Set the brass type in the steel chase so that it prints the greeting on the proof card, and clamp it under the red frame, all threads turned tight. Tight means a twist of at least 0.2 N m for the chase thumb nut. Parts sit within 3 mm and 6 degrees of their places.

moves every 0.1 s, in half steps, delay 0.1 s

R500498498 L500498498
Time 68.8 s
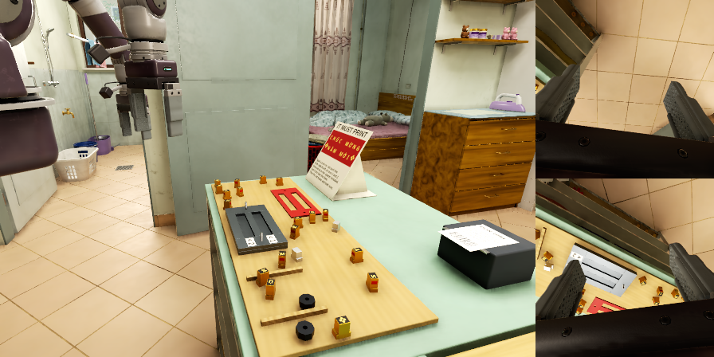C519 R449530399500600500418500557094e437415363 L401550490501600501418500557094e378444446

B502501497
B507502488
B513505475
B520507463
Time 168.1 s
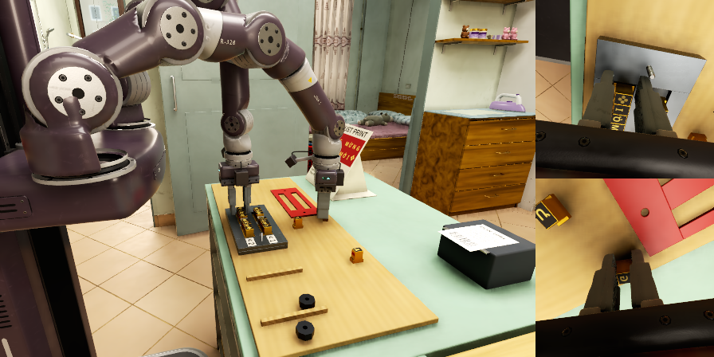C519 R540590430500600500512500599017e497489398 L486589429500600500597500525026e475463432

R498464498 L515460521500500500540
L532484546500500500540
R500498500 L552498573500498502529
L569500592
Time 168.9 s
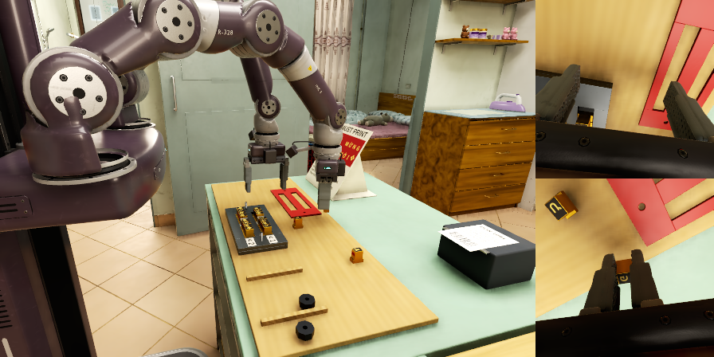C519 R540583430500600500513500599017e496484397 L505581455499600499597501526093e476461452

R425470508500554500500 L560498583
R403486513500570500500 L543498560
R393496512500578500500 L522498531
R391496512500580500500
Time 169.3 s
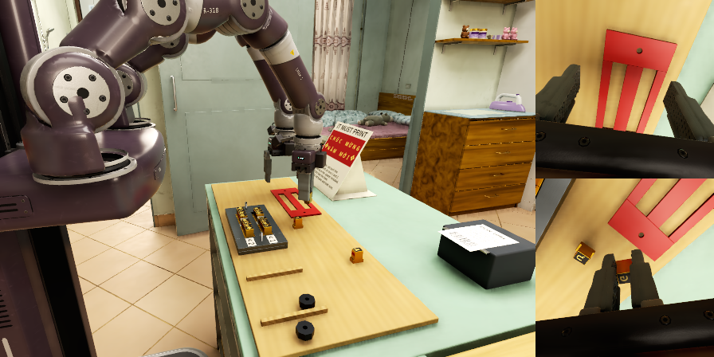C519 R525578433500600500548500588017e488474399 L518581473499600499597501526093e479468463

R393498512500580502500 L500498500502500498500
R395498512500578502500
R413502509500564500500
R440506505500546500500
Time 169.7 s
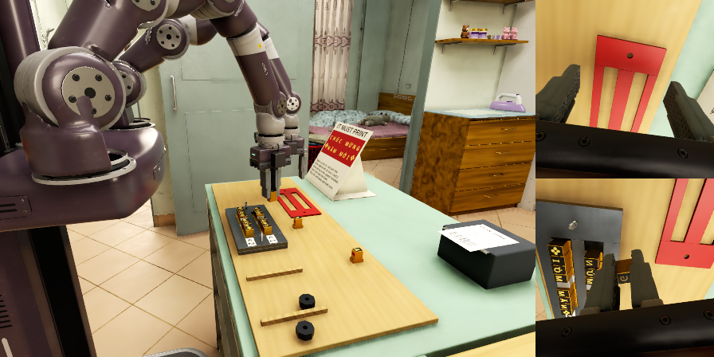C519 R503578436500600500589500545017e476467402 L519581474500600500597500526093e480468463

R468516494500526502500
R491524485
R501518486
hold
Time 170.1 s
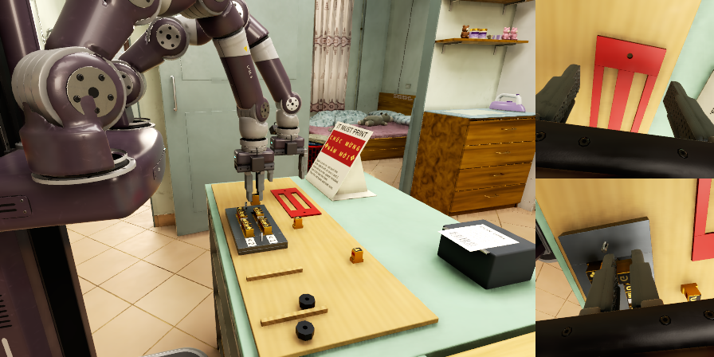C519 R495582435500600499597501525017e473468404 L519581474500600500597500526093e480468463

hold
hold
hold
hold
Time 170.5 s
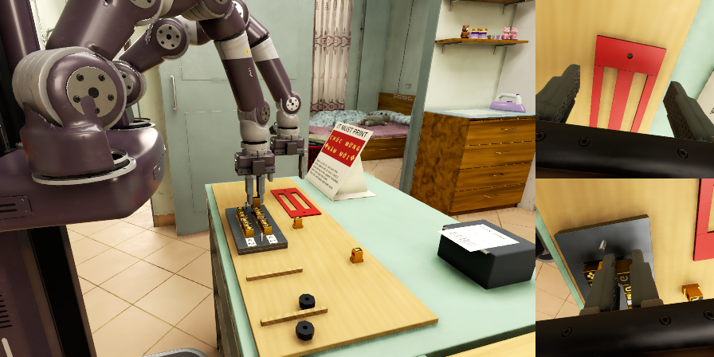C519 R495583435500600499597501525017e473468404 L520581474500600500597500526093e480468463

hold
R498498498
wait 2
R498502496
R498506492
R498510492
R498514496
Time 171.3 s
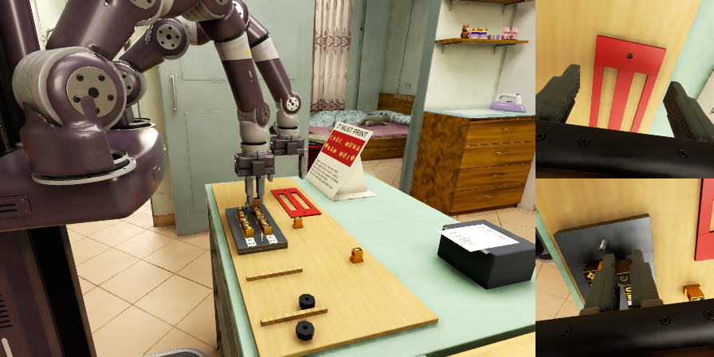C519 R495583434500600499597501525017e474469404 L519581474500600500597500526093e480468463

R498514498
R498510498
R500506498
R498506496
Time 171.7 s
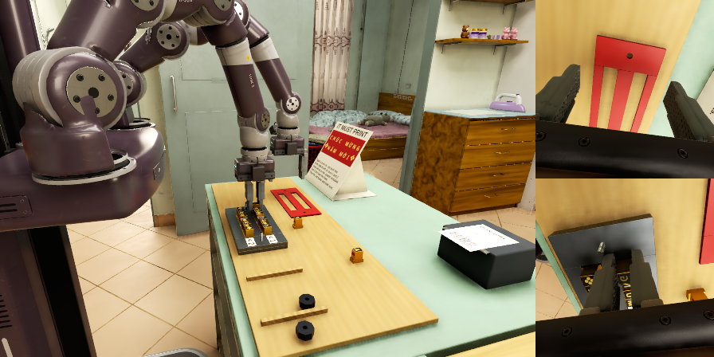C519 R495586434500600499597500525017e474471404 L520581474500600500597500526093e480468463

R498506498
R498504498
R498502498
R498500498502500500500
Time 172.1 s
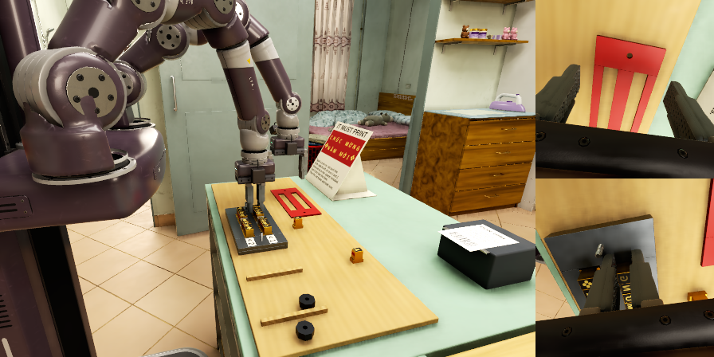C519 R495588434500600499597500525017e475472405 L520581474500600500597500526093e480468463

hold
hold
R498498498500500500510 L500498494
R498494498500500500509 L503498490
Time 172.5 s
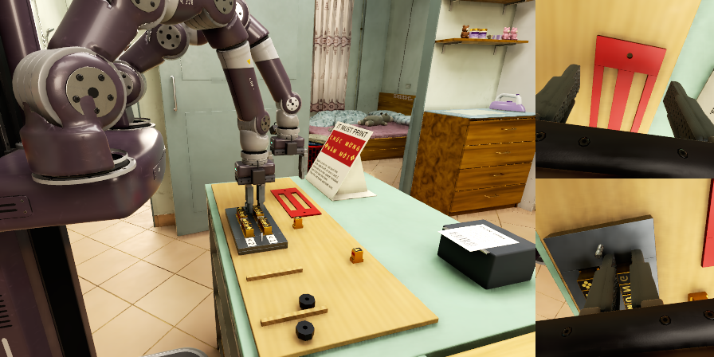C519 R495588434500600500597500525017e475472405 L519581474500600500597500526093e480468463

R498472498 L503500486
R500452496500500500510 L503500482
R505462476500496500500 L503500480
R513484451500490500500 L503498482
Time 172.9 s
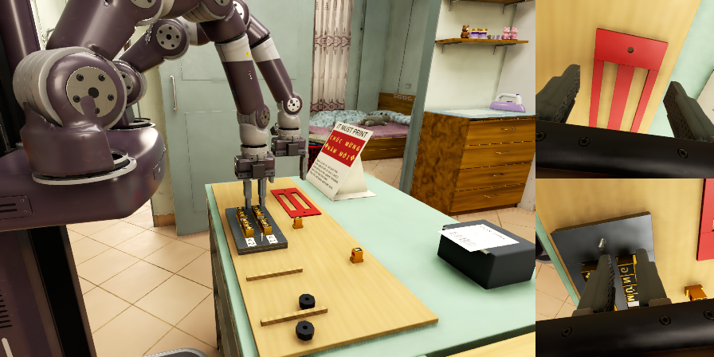C519 R495583433500600500597500525030e474468403 L520582472500600500597500526093e480469462

R520496419498484500500 L503498482
R527498399498480500500 L505498480
R530498387500478500500 L505498480
R530498387500478500500 L503498482
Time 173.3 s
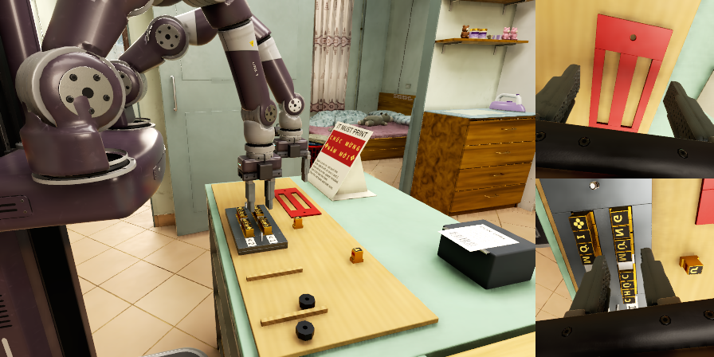C519 R499581421500600500594500533036e477463394 L521582469500600500597500526093e481469459

R530498387498478500500 L503498482
R530498387498478500500 L503498482
R530500387498478500500 L503498484
R530500387498476500500 L503498484
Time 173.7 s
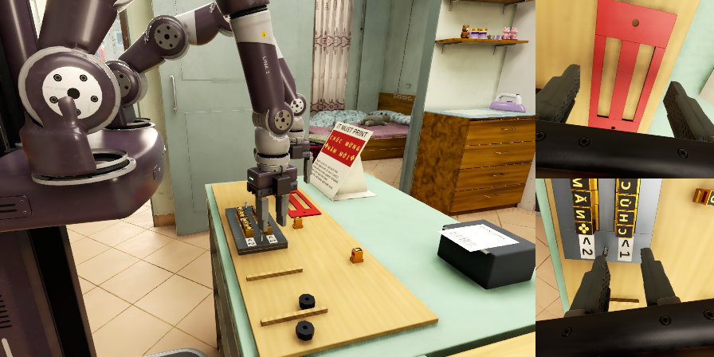C519 R507581394500600501586500550036e484460380 L522582464500600500597500525093e481469457

R530498389498478500500 L503498482
R530498387498478500500 L503498482
R530500387498478500500 L503500482
R530502391496478498500 L503500484
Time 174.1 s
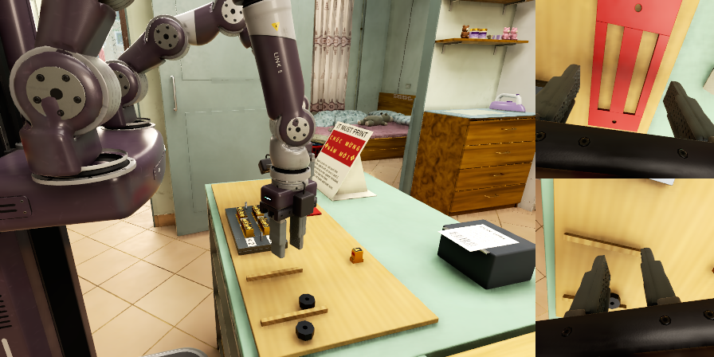C519 R513581373499600501578500562036e489460364 L523581461500600500597500525093e482469455

R525506409496482498500 L503506488
R518512435498488500500 L500512492
R508508464498494500500
L498502500
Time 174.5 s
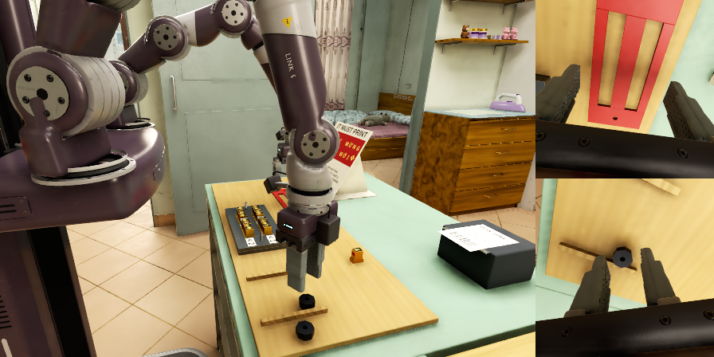C519 R519583351500600501568499574036e492462351 L524583458500600500597500525093e483471453

R498498500
L498498500
hold
hold
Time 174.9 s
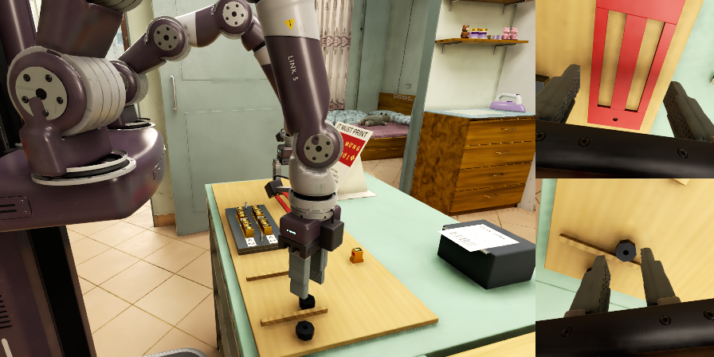C519 R519583349500600500567500574036e492462350 L524584458500600500597500526093e483471453

L498498502
hold
hold
hold
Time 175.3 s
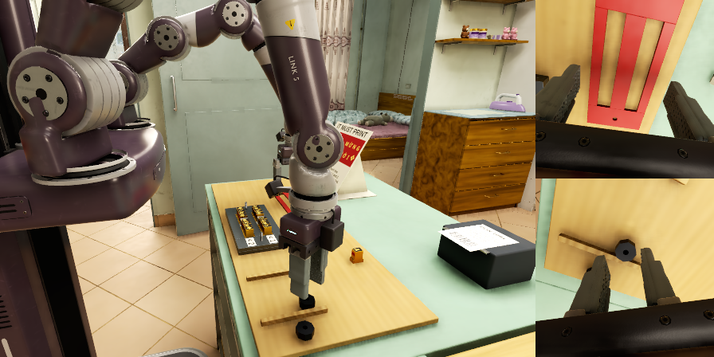C519 R519583349500600500567500574036e493462350 L524584458500600500597500526093e483471453

L498510502
L498522502500502500500
L498532502
L500534502
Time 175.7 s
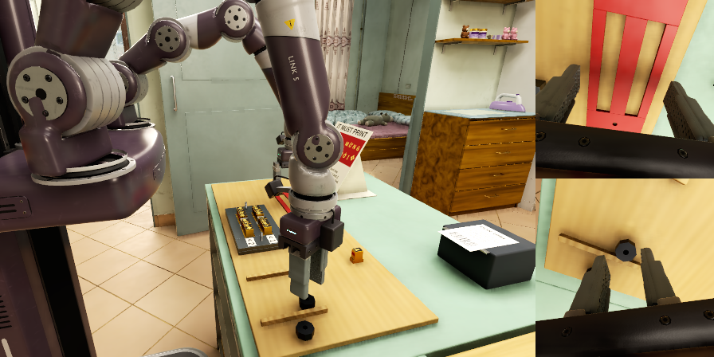C519 R520583349500600500567500574036e493462350 L524587458499600500597501525093e484473453

L500530500
L498520500
L498512500
L498504502500500498460
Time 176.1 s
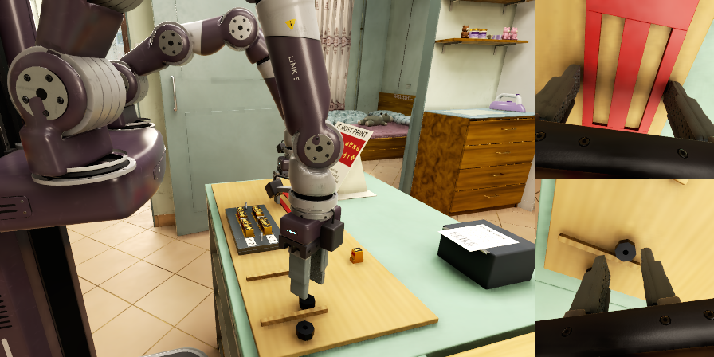C519 R520583349500600500567500574036e493462350 L524593458499600500597501525093e486478454

L498500500500500498460
L498498500500500500460
L498498500500500500490
L498496500500500500490
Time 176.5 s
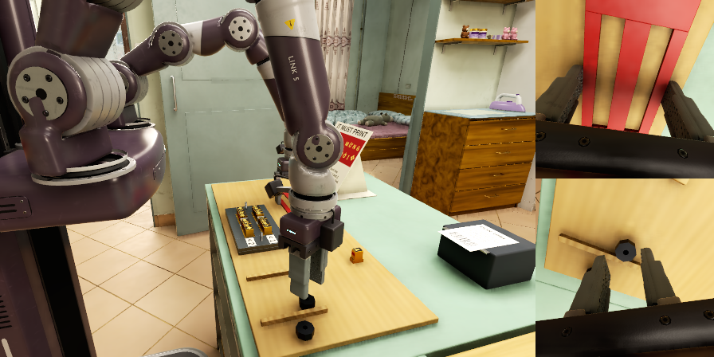C519 R520583349500600500567500574036e493462350 L524593458500600500597500525087e486478454

L498488500500500500490
L500476500
L500460500
L496450498
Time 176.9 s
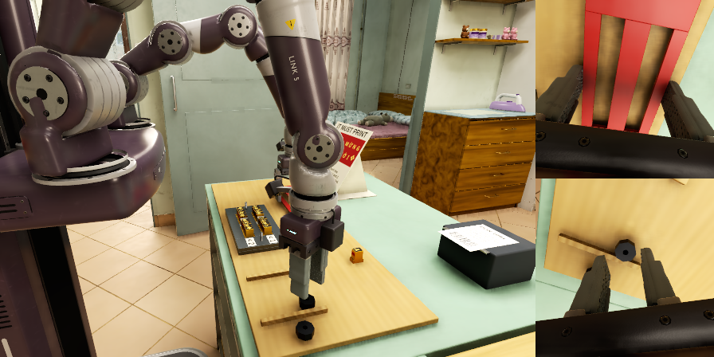C519 R520583349500600500567500574036e493462350 L525590458500600500597500525087e486477454

L485450481
L468460456
L452478429
L437492410
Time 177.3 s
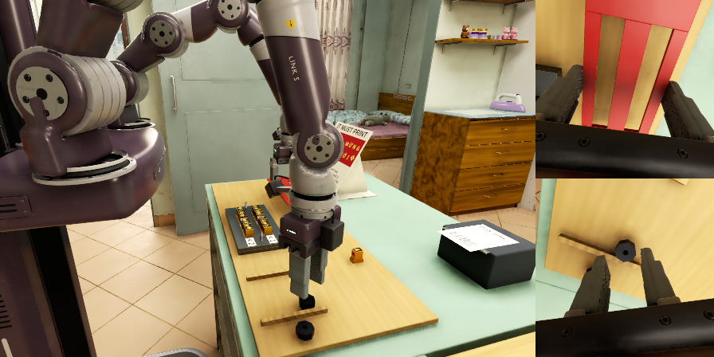C519 R520583349500600500567500574036e493462350 L520581452500600501597500525087e481468450

L431498402
L431498400
L431498400
L433498404
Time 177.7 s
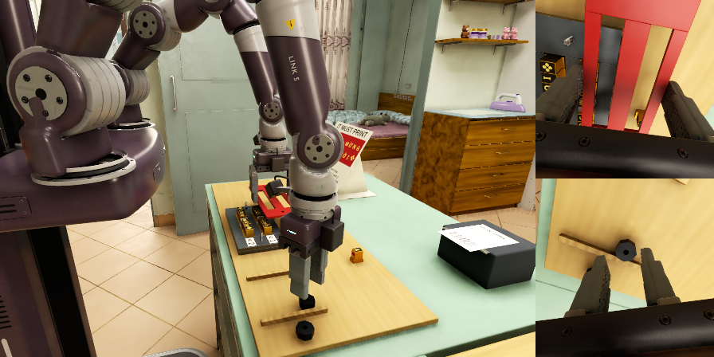C519 R520583349500600500567500574036e493462351 L508581433500600501597500525087e476462437

L444500423
L459502444
L476502471
hold
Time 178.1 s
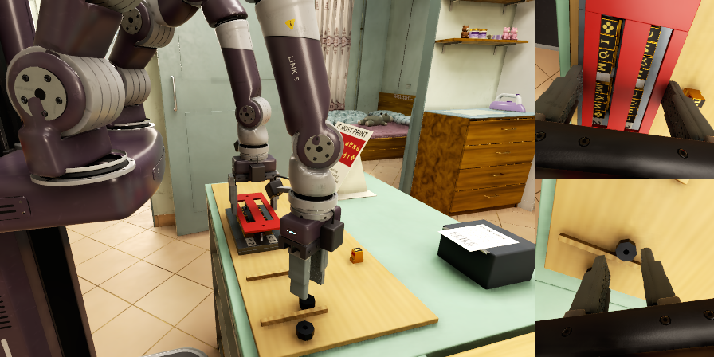C519 R519583349500600500567500574036e493462351 L495582416500600501597500525087e471460425

hold
hold
L498504502500498498500
L498510504
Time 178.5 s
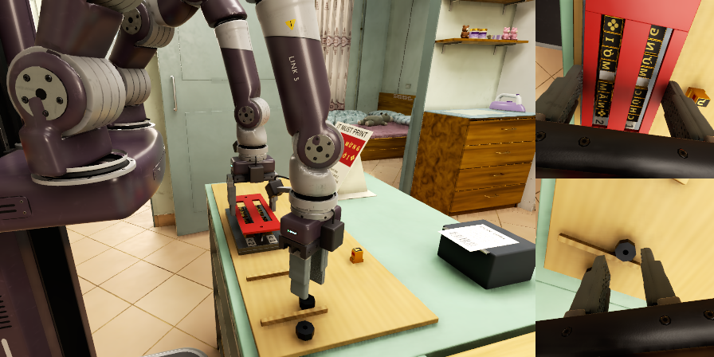C519 R520583349500600500567500574036e493462351 L495582415500600500597500525087e471460424

L498510504498500498500
L498508502
L498506500
L498506500
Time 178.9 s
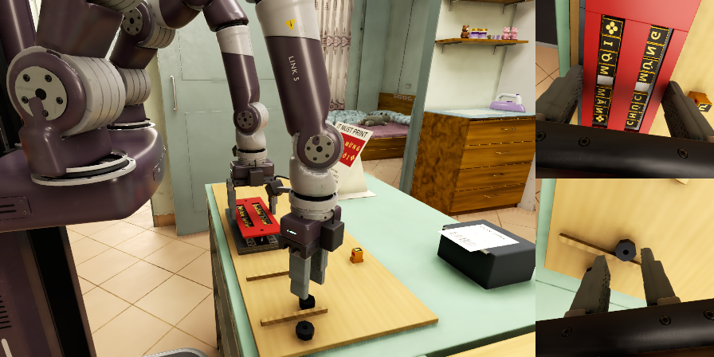C519 R520583349500600500567500574036e493462351 L495584416501600499597499525087e472462424

L498504502
L498500502
hold
hold
R498508502 L498504500
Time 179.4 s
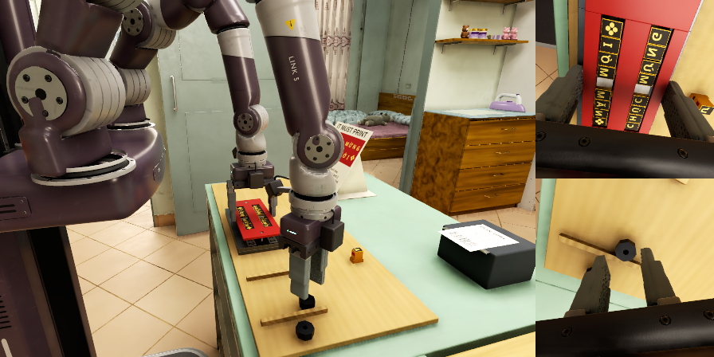C519 R520583349500600500567500574036e493462351 L495585416501600499597499525087e473463424

R500518504 L498512500
R500524504500502500500 L498514502
R500526504 L498512502
R498520502 L498508502
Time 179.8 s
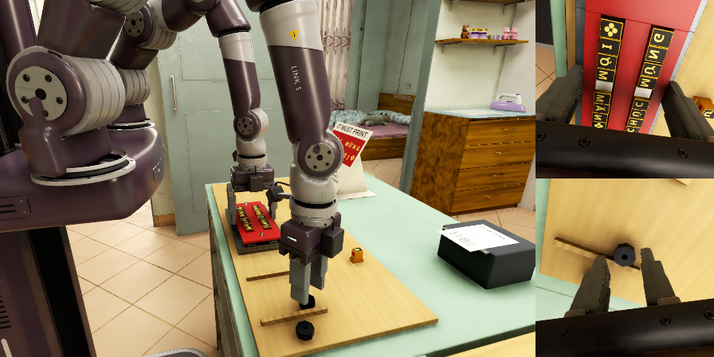C519 R520587350499600500568500574036e495465351 L495588416501600499597499525087e474465424

R496512502 L498504500
hold
R498500500 L498500500
hold
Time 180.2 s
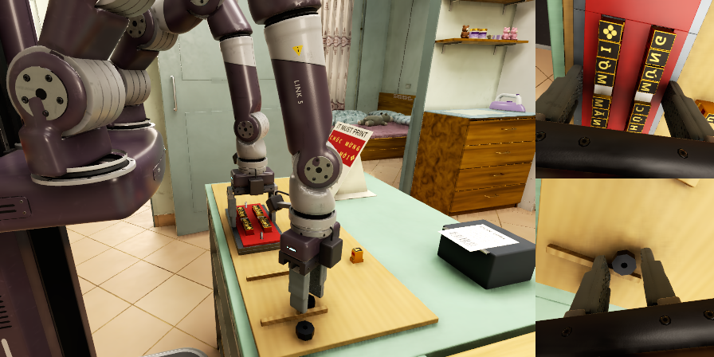C519 R520590350499600500568500573036e496468351 L495589416500600500597500525087e475466423

hold
R498498502
hold
R498498504
hold
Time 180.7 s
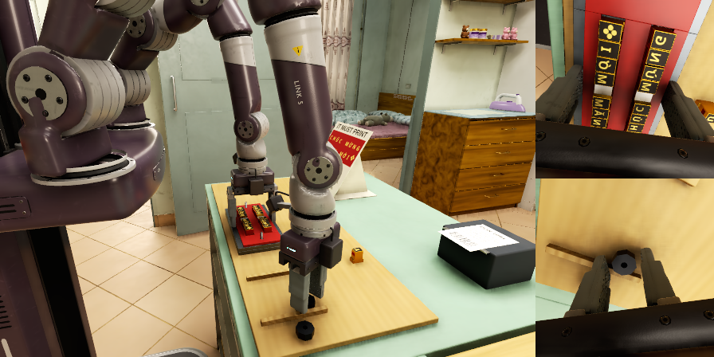C519 R520590350500600500568500573036e496468351 L495589416500600500597500525087e475466423

hold
hold
R498498502500500500464 L498502502500500498510
hold
L498500500
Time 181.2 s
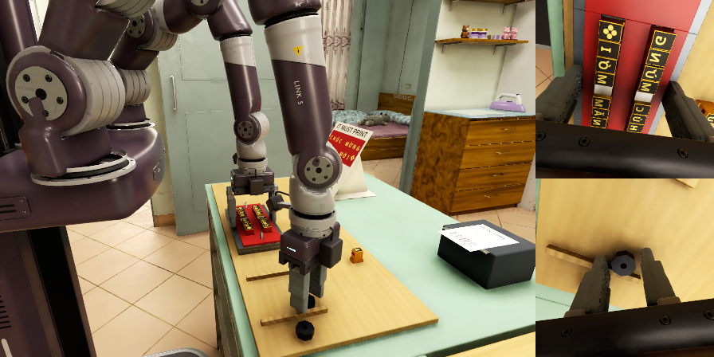C519 R520590350499600500568500573034e496468351 L495589416500600500597500525094e475466423

hold
R498484500 L498484500
R498460500 L500454500
R493444514500502498500 L501448512500488500460
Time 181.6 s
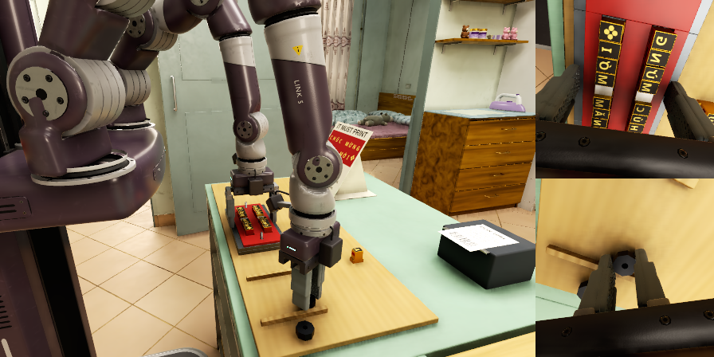C519 R520589350499600500568500573024e496467351 L495588416501600500597499525094e474465423

R484444537500504500500 L502470534500468500460
R476456569498508500500 L507490560500444500460
R469480596500510500500 L513500585500420500475
R462494612502512500500 L517500597500404500500
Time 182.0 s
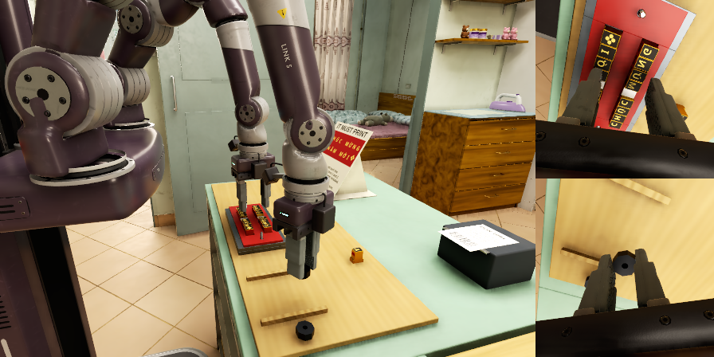C519 R517579358500600499570500571024e489458357 L496581422501600500588499547050e472460429

R458498616502514502500 L517498601500398500500
R456498616502514500500 L517496601502398500500
R456500616502514500500 L517498601502398500500
R458500618502514500500 L517498601502398500500
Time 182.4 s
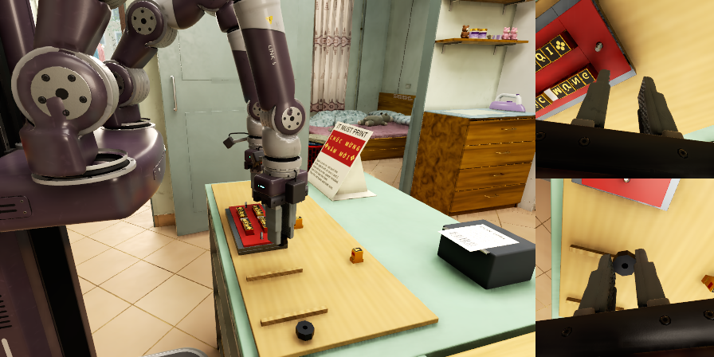C519 R509578382500600499577500564024e484457372 L501581444501600499534501594033e474460444

R458500618502514500500 L517498601502398500500
R458498618504514500500 L516498603502396500500
R458500618504514502500 L516498603502398502500
R458500616502514502500 L515498589504410502500
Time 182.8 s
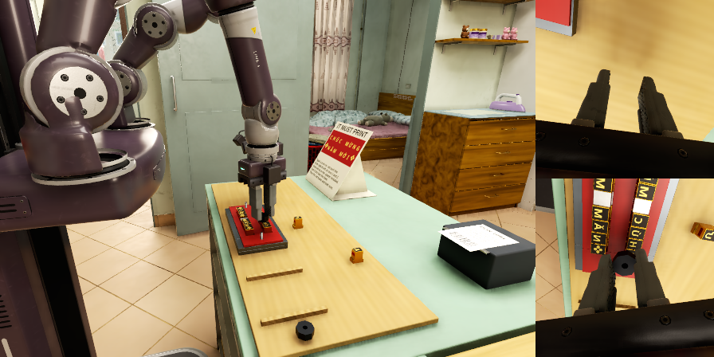C519 R500578407501600499583500556024e477459388 L504581466500600499459501591033e474462459

R458500616502514500500 L512498569504430500500
R462502604504512500500 L508496544504454498500
R470504580504510500500 L503496518
R481504551 L500498502502496500500
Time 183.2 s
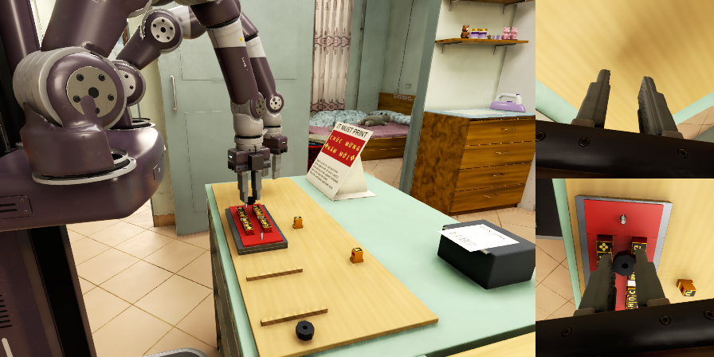C519 R491578431500600499588500547024e470463401 L507581481500600500419500558033e474464468

R491502522502502500500
hold
hold
hold
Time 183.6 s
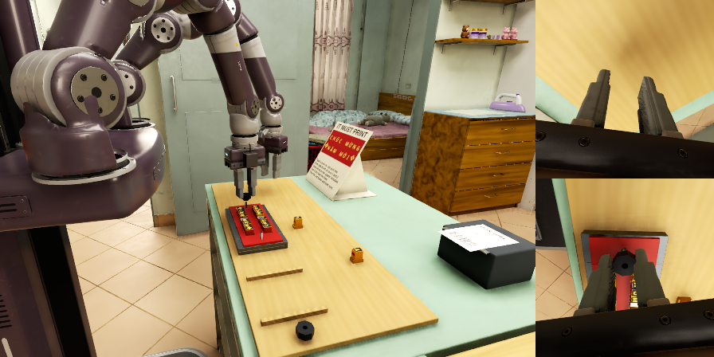C519 R489579438500600500589500545024e469465404 L507581481500600500417500557033e474465468

hold
hold
R500498494
hold
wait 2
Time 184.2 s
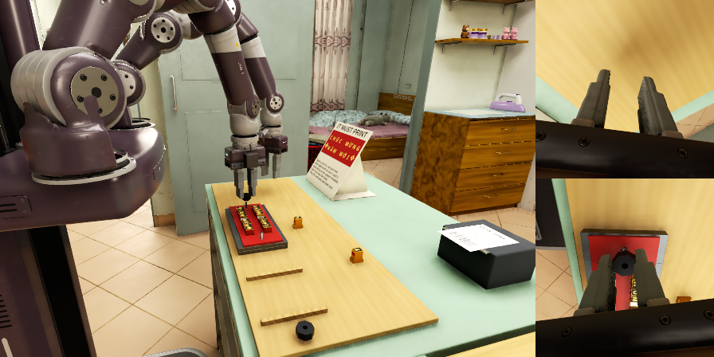C519 R489579437500600500589500545024e469465404 L507581482500600500418500557033e474465468

R498504498
R496508498
R496508498
R498504498
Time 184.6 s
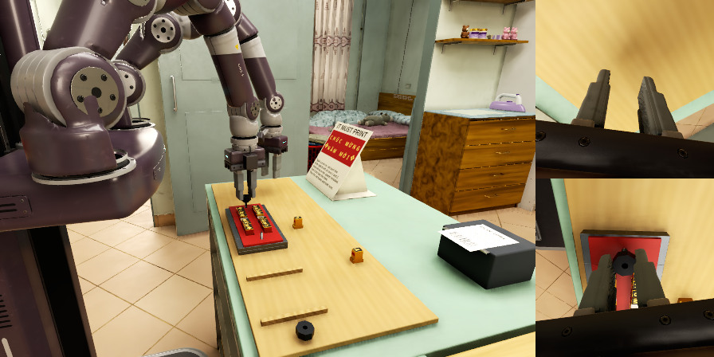C519 R489580437500600500589500545024e469466405 L507581482500600500418500557033e474465468

R498504498
R498506498
hold
hold
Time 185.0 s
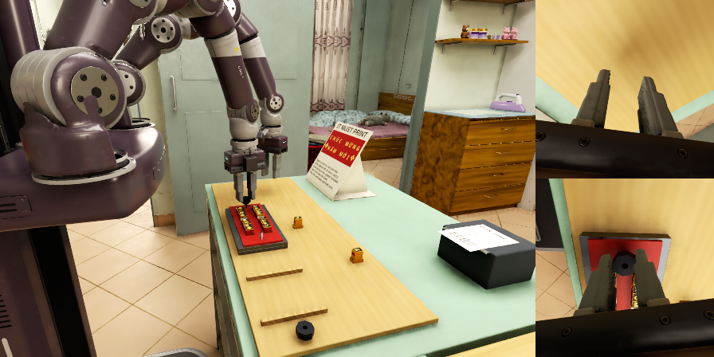C519 R489582438500600500589500545024e469467405 L507581482500600500418500557033e474465468

hold
R498504498
R500510496
R500510496
R498508498
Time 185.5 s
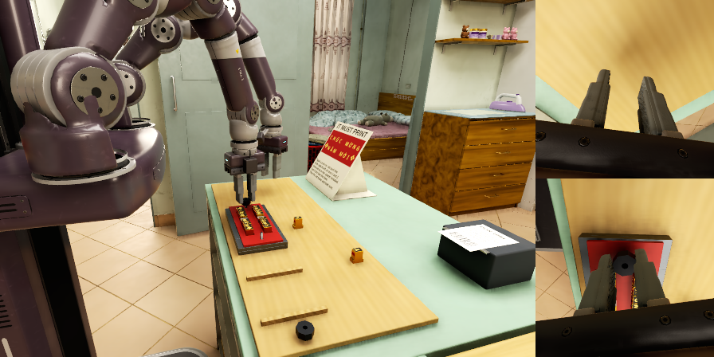C519 R489583438500600500589500545024e470468406 L507581482500600500418500557033e474465468

hold
hold
hold
R498504496500500500510
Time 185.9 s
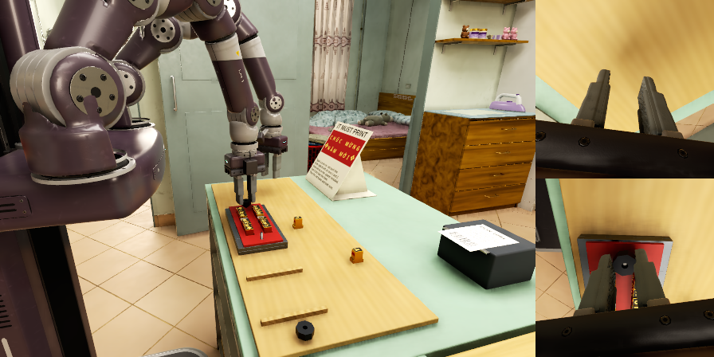C519 R489584438500600500589500545024e470468406 L507581481500600500418500557033e474465468

R498504496500500500508
hold
hold
R500496498
R500486498
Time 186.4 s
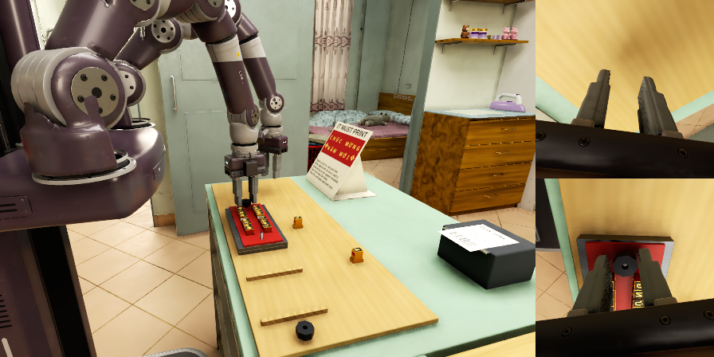C519 R489584437500600500589500545032e470469406 L507581482500600500418500557033e474465468

R500478494500498500504
R505482474500486500500
R513490447500470500500 L498498496500498500500
R521496415500450500500 L495496486500492500500
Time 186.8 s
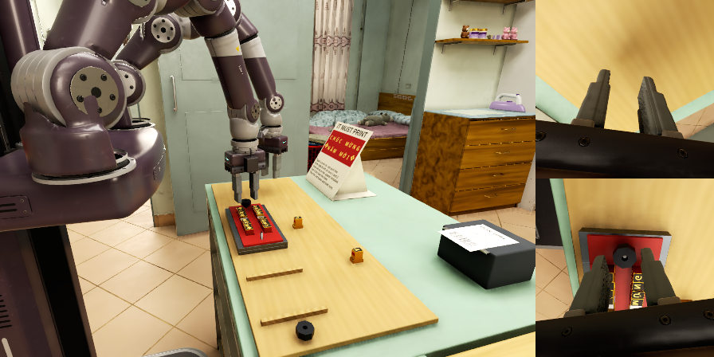C519 R489581437500600500588500547036e470466404 L507581482500600500418500557033e474465468

R528498391500434500500 L490496471500482500500
R528498381500428502500 L482498457500472500500
R529498379498428500500 L477498445500464500500
R531498379498428500500 L475496441500460500500
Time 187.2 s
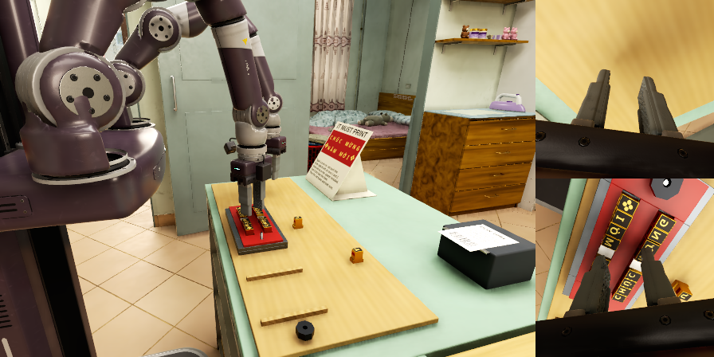C519 R495581417500600501563500578036e475461393 L506581478500600500412500548033e474463465

R531498379498426500500 L475498439500460500500
R531498379498428500500 L475498439500460500500
R531500377498428500500 L475498439500460500500
R531498379498428500500 L475498439500460500500
